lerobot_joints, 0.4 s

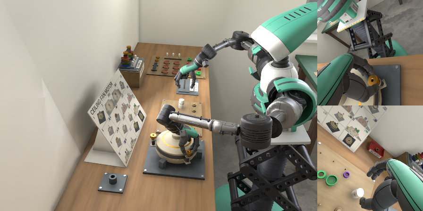R joints 95 75 -83 136 61 -76 63, 443 -208 150, 0 0 -100, 100 1 0, 51, tips 15 14 124, 23 80 125, 6 80 125, -10 40 66, -22 39 60. L joints 114 59 -115 93 131 -96 -117, 414 274 102, 0 0 -100, 84 54 0, 17, tips 19 -30 124, 24 -64 125, 5 -61 125, -10 -42 56, -22 -41 51. Torso joints 235. Base. Camera 455 1283 926, 7 -85 -52, -99 -10 3
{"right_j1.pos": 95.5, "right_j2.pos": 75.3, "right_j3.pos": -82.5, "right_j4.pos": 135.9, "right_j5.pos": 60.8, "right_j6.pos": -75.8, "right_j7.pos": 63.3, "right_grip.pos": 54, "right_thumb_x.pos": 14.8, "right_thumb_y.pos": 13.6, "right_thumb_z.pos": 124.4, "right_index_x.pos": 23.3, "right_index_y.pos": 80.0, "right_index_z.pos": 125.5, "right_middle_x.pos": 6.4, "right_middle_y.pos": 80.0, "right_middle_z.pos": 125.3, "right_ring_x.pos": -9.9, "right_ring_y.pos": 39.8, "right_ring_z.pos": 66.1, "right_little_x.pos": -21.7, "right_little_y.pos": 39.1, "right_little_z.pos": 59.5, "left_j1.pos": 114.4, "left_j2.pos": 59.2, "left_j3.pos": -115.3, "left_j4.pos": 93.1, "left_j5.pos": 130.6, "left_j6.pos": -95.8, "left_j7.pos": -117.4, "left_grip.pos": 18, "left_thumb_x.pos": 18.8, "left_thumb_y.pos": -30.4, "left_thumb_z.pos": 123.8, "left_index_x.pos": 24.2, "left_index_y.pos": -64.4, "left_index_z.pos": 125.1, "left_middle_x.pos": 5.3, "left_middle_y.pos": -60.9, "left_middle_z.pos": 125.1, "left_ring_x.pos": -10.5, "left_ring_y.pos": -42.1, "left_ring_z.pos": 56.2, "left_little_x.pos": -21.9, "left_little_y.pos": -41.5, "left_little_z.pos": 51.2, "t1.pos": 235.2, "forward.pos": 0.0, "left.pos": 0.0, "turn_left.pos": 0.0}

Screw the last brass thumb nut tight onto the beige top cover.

{"right_j1.pos": 95.4, "right_j2.pos": 75.2, "right_j3.pos": -82.6, "right_j4.pos": 135.9, "right_j5.pos": 60.8, "right_j6.pos": -75.8, "right_j7.pos": 63.4, "right_grip.pos": 53, "right_thumb_x.pos": 14.8, "right_thumb_y.pos": 14.1, "right_thumb_z.pos": 124.4, "right_index_x.pos": 23.3, "right_index_y.pos": 79.6, "right_index_z.pos": 125.5, "right_middle_x.pos": 6.3, "right_middle_y.pos": 79.3, "right_middle_z.pos": 125.4, "right_ring_x.pos": -9.9, "right_ring_y.pos": 39.8, "right_ring_z.pos": 65.8, "right_little_x.pos": -21.6, "right_little_y.pos": 39.1, "right_little_z.pos": 59.1, "left_j1.pos": 116.2, "left_j2.pos": 49.0, "left_j3.pos": -117.9, "left_j4.pos": 95.2, "left_j5.pos": 118.2, "left_j6.pos": -108.5, "left_j7.pos": -150.8, "left_grip.pos": 2, "left_thumb_x.pos": 15.3, "left_thumb_y.pos": -58.9, "left_thumb_z.pos": 112.6, "left_index_x.pos": 21.9, "left_index_y.pos": -49.3, "left_index_z.pos": 120.2, "left_middle_x.pos": 5.3, "left_middle_y.pos": -48.9, "left_middle_z.pos": 119.1, "left_ring_x.pos": -10.7, "left_ring_y.pos": -42.3, "left_ring_z.pos": 55.9, "left_little_x.pos": -21.2, "left_little_y.pos": -40.7, "left_little_z.pos": 51.8, "t1.pos": 235.7, "forward.pos": 0.0, "left.pos": -0.1, "turn_left.pos": 0.0}
